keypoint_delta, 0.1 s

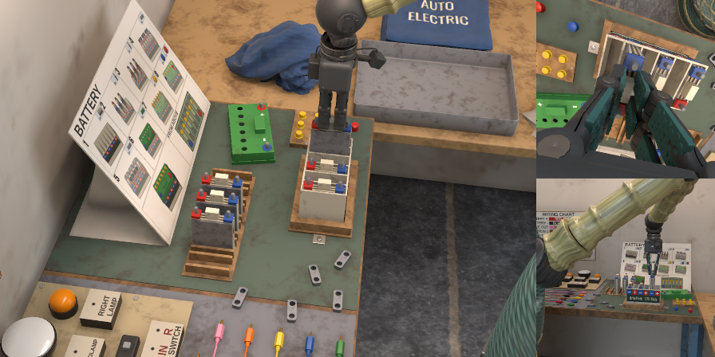R 136 953 1131, 1 100 0, -15 0 -99, 12. Camera 1133, 1 70 71, 100 -2 0

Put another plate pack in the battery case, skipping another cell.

R501530500497500489500500513
